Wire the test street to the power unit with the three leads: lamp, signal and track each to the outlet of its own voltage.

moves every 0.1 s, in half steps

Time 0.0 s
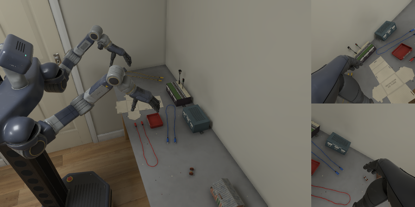C541 R483672446500600500599500511096t515488623i521606624m504606625r487607622l472604602e404673454 L441670546500600500401500488096t515512623i521394624m504394625r487393622l472396602e359668567

R497498497 L497498497
R497494497 L499494497
R499482497e500482500 L499480497e502484501
R499466497e500466500 L497464497e500466500
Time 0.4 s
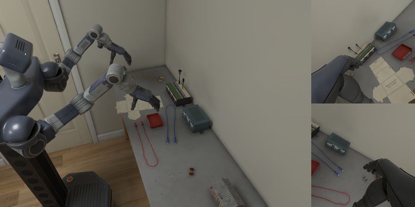C541 R484669446500600500599500511096t515488623i521606624m504606625r487607622l472604602e404671454 L441667547500600500401500488096t515512623i521394624m504394625r487393622l472396602e360666567

R497452497e503456499 L497452497e502456501
R497450497e505456498 L497450497e504456500
R499456497e503460499 L497456497e504462500
R499466497e500466500 L499466497e500468500
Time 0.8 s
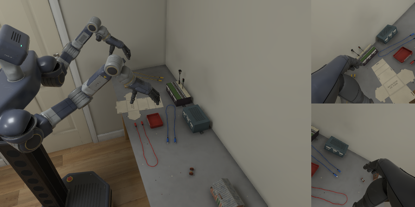C541 R483659446500600500599500511096t515488623i521606624m504606625r487607622l472604602e405661454 L441657546500600500401500488096t515512623i521394624m504394625r487393622l472396602e360656567

R499468497e498468499 L498468499e502468501
R496462499e500464500 L496462499e500464500
R496464499e500466500 L497462497e500466500
R497470497e500470500 L497468497e500470500
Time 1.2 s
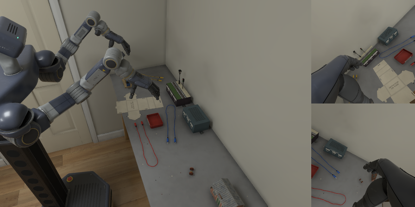C541 R483652446500600500599500511096t515488623i521606624m504606625r487607622l472604602e404654454 L441651547500600500401500488096t515512623i521394624m504394625r487393622l472396602e360649567

R498480495e498478499 L499480497e498478499
hold
R498500499
hold
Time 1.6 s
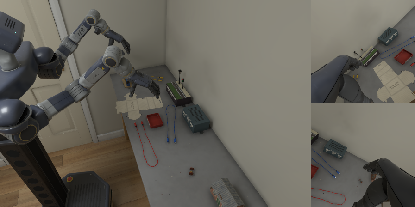C541 R483650446500600500599500512096t515488623i521606624m504606625r487607622l472604602e404651454 L441649547500600500401500488096t515512623i521394624m504394625r487393622l472396602e359646567

hold
hold
B502500500
B509501499
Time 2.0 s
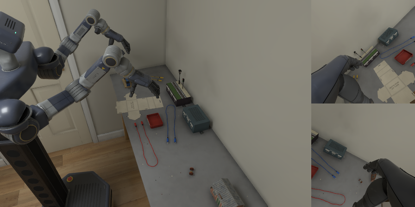C541 R484650446500600500599500511096t515488623i521606624m504606625r487607622l472604602e404651454 L441648547501600500401501488096t515512623i521394624m504394625r487393622l472396602e359646567

B520503497
B530505496
B538506495
B545507495
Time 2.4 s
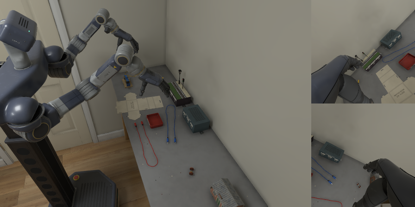C541 R498650448500600500599500510096t515488623i521606624m504606625r487607622l472604602e416651457 L457648549501600500401501490096t515512623i521394624m504394625r487393622l472396602e373646570

B549507494
B551508494
B550508494
L493496495 B548507494
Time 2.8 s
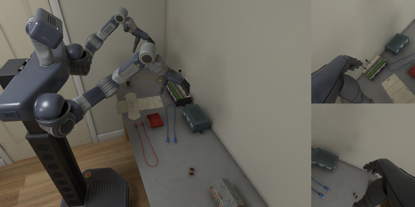C541 R520650451500600500600500508096t515488623i521606624m504606625r487607622l472604602e438651461 L481649553500600500400500492096t515512623i521394624m504394625r487393622l472396602e397646576

B544506494
B538505495
B529504496
B520503498
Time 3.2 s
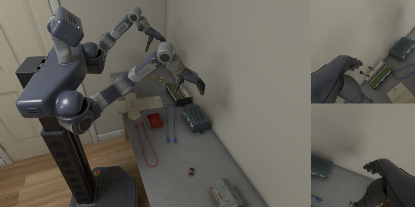C541 R536650452499600500600501507096t515488623i521606624m504606625r487607622l472604602e455651464 L498649555500600500400500493096t515512623i521394624m504394625r487393622l472396602e415646579

B510502499
R491496497
hold
hold
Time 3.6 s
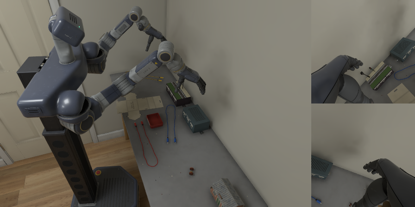C541 R536650452500600500600500507096t515488623i521606624m504606625r487607622l472604602e457651465 L498648555501600500400501493096t515512623i521394624m504394625r487393622l472396602e418646580

hold
hold
hold
hold
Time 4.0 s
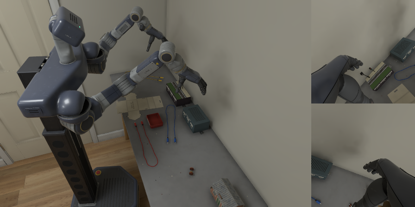C541 R537650452500600500600500507096t515488623i521606624m504606625r487607622l472604602e458651465 L499649555500600500400500493096t515512623i521394624m504394625r487393622l472396602e418646580

hold
hold
hold
Lm500502500
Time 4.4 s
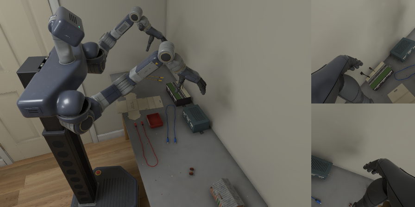C541 R536650452500600500600500507096t515488623i521606624m504606625r487607622l472604602e458651465 L499648555500600500400500493096t515512623i521394624m504394625r487393622l472396602e418646580

Li498500500m500519499r500511501l500502501
Li496500500m500544485r500542494l502524507
Li495500500m501555462r502564467l506554496
Lm502542456r503552448l507561468
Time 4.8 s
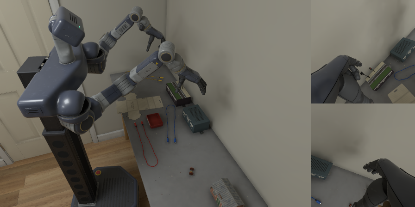C541 R537650452500600500600500507096t515488623i521606624m504606625r487607622l472604602e458651465 L499648555500600500400500493076t515512623i517395624m505447600r488449603l476436606e418646580

Li498500500m502518468r502523455l504538454
Lr501503476l502512463
Lm501501494l500500483
Lt500499500i500501500m500500496r500500496l501500495
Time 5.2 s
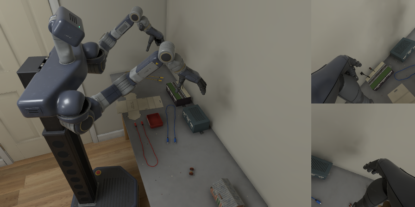C541 R537650452500600500600500507096t515488623i521606624m504606625r487607622l472604602e458651465 L499648555500600500400500493072t515512623i516395624m506456577r490460568l478461561e418646580

R491502490499504491500 L502508482497502497500t500491501i500509501l500500498
R479504480495512477500 L510526457490504492500t500487501i500512501m500500498
R464520463493522466500 L517548436486504491500t500486499i499515495l500500499
R450544443489528458500 L522570423488504492500t500488493i500514489
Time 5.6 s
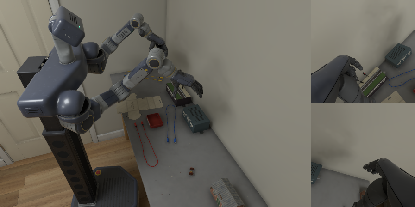C541 R532654446519598494598481495096t515488623i521606624m504606625r487607622l472604602e451662466 L502657545505600492400505495049t515498624i515411622m506456574r490460566l478461560e420653579

R443566432490526461500 L526582416490504492500t500487486i501514483e519560487
R447580427495520471500 L527586414491504495500t500489485i501511488e520556486
R452588425499516483500 L526588416492504497500t501488489i501510494e525556481
R454592425501512492500 L528588419494504498500t501488494i501510498e526556479
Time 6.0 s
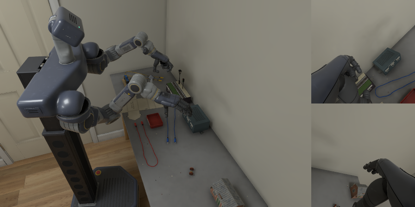C541 R521671431537592487591461482096t515488623i521606624m504606625r487607622l472604602e435692457 L509676526508599485400507498026t516482608i516426608m506456574r490460566l478461560e425666576

R457594428504508499500 L526588422494502498500
R458594431508504503500e442576415 L524590424494502500500t501490499i500505500
R458596431509504505500e442568402 L524590422496502501500t501496500i500501500
R459596429511502510500e449564383 L524590422496502501500t500499499i501506498m500500499r500500499l501500499
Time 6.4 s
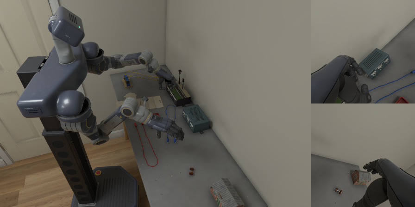C541 R512693416535593492591464477096t515488623i521606624m504606625r487607622l472604602e422710437 L515696509507598481400507500013t517472606i517433608m506456574r490460566l478461559e432677570

R467576440511500510500 L517572436t500502500i500503500m499500500r500500501l501500500
R479544461508500507500 L511544461498500499500t500499500r500500501
R486528478504502506500 L505526479t500497499i500503499r500499500
R487524483504502508500 L503522484t501488496i502512495m500500498r500500497l500499498
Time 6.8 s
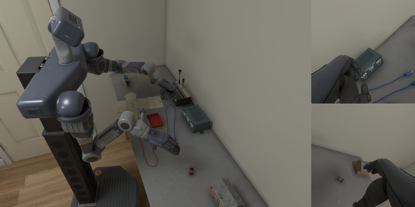C541 R508703408529596497592471475096t515488623i521606624m504606625r487607622l472604602e416717417 L518706501507598480400507500009t517471606i518437607m506457574r490460566l479461559e435684564

R489524484504500506500 L504522482t500498499i500503499m501500500r500500499l500499500
R489522482505500504500e497512383 L505522479497500501500t500501502i499496502r500500501l500500501
R489522477505500504500e505502348 L506522477m500500502
R487526475506500506500e499488358 L506524477500502500500r500500501
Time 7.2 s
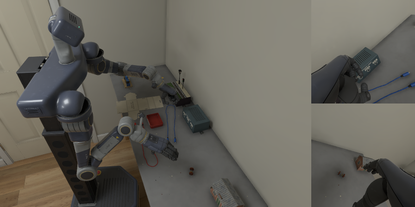C541 R506708404526597500593475474096t515488623i521606624m504606625r487607622l472604602e415719393 L519712496506597479400506500008t517470607i518436608m506457574r490460566l479461560e437687562

R478546459513500513500 L511546461500502500500t500501500i500499500
R468568439521502520500 L517572443497502501500e525530464
R462568430527506526500e436466434 L518586428497502503500e530534455
R464548437529508527500e461482478 L519590424497502503500e530534449
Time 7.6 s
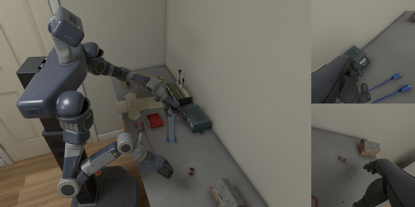C541 R500720394513598513595492469096t515488623i521606624m504606625r487607622l472604602e405712370 L523725485504597477400504502009t517470606i518435608m506457574r490460566l479461560e442693555

R475522456524508523500e488496498 L517582432496502505500e527528452
R484504473518508517500 L512570445e523522457
R491496489512504508500 L508550458497500503500
L501534471
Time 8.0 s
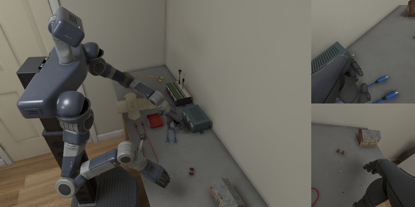C541 R496722387502596528593509464096t515488623i521606624m504606625r487607622l472604602e404712370 L526742471499597475400500503009t517470606i518435608m506457574r490460566l479461560e447698545

R496498501 L499518485497500501500
L498506493
hold
hold
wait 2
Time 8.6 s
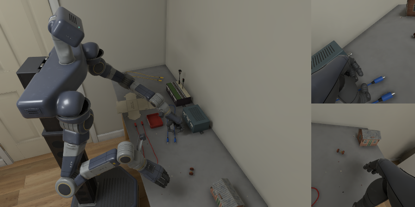C541 R496722387502596528593509465096t515488623i521606624m504606625r487607622l472604602e404712370 L526744470499597474400500503009t517470606i518435608m506457574r490460566l479461560e447699544

L497498501
R496500499 L497496503
hold
hold
L500522487
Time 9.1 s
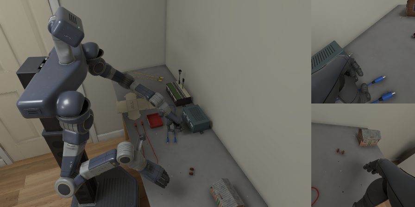C541 R496722387502596528593508465096t515488623i521606624m504606625r487607622l472604602e404711370 L526743470499597474400500503009t517470606i518435608m506457574r490460566l479461560e447699544

L499544477500498500500
L498544480
L499532491e501506490
L499522497
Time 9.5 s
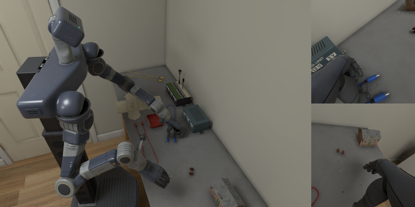C541 R496722387502596528593509465096t515488623i521606624m504606625r487607622l472604602e404711370 L526752466499597474400500503009t517470606i518435608m506457574r490460566l479461560e447701540

L499514502
hold
L498500499
Lt500496500i500504500
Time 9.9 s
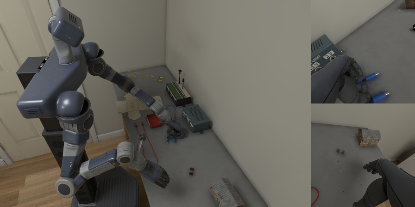C541 R496722387502596528593508465096t515488623i521606624m504606625r487607622l472604602e404711370 L526754466499597474400500503009t517470606i518435608m506457574r490460566l479461560e447702539

Lt500495500i500505500
L497500501
Li500505500
Li500505500
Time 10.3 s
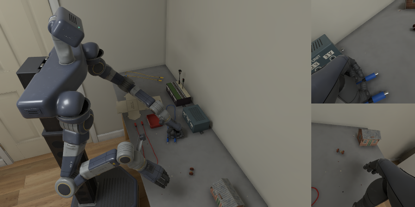C541 R496722387502596528593508465096t515488623i521606624m504606625r487607622l472604602e404711370 L526754466499597474400500503002t517465606i518440608m506457574r490460566l479461560e447702539

Lt500499500i500505500
Lt500498500i500505500
Lt501497500i501505500
Lt500497500
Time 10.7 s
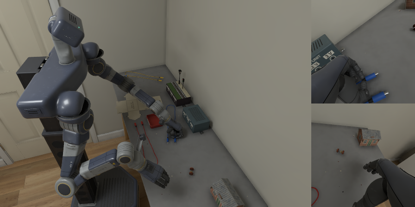C541 R496722387502596528593509465096t515488623i521606624m504606625r487607622l472604602e404711370 L526754466499597474400500503000t517464606i519445608m506457574r490460566l479461560e447702539

Lt500500499i500501499
Lt501497498i501504497m500500498r500500498l500500498
Lt501494497i501507496m500500497r500500497
Li501506497m500500497l501500497
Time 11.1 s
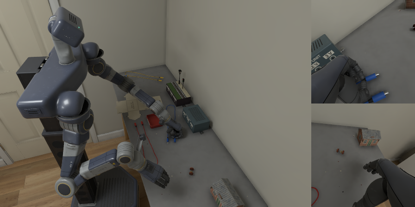C541 R496722387502596528593509465096t515488623i521606624m504606625r487607622l472604602e404711370 L526754466499597474400500503000t518464606i519447608m506457573r490460565l479461559e447702539

Lt500497499i500504499m500500497r500500497l501499497
Li500503499m500500497r500500497
Lm500500497r500500497l500500498
Li501503498m500500497r500499498l500500498
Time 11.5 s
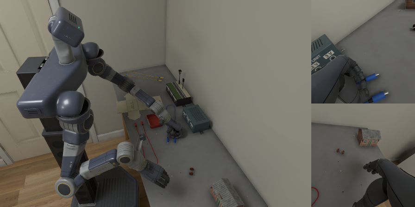C541 R496722387502596528593508465096t515488623i521606624m504606625r487607622l472604602e404711370 L526754466499597474400500503000t517464606i519447608m506457569r490460561l479460555e447702539

L497498501t501496498i501504498m500499498r500499498l500499498
L497492501t501495498i501505497m500499498r500499498
L498486499m500499497r500499498l500499498
L500478500r500499498
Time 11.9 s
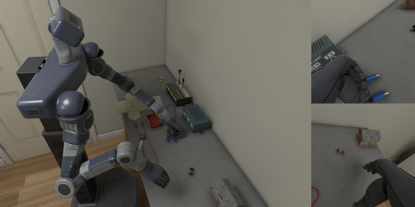C541 R496722387502596528593509465096t515488623i521606624m504606625r487607622l472604602e404711370 L526753466499597474400500502000t518463606i519447608m506456566r490459559l479459553e447702540

L500472500500498500500m500500497r499499498l500499498
L499464504502482501500
L498458506502464501500r499499498
L498458506499450504500t500494497i501505497r500499499e514508471
